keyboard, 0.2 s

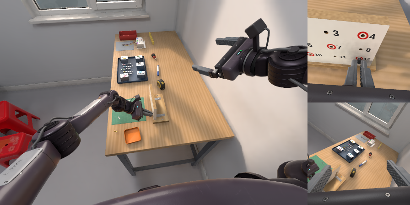R 179 238 390, -49 35 80, 67 -43 60, 110. L -23 670 442, 78 62 12, 15 0 -99, 6. Camera 1523, 0 78 62, 100 0 0

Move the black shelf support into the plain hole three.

L> a5 x6
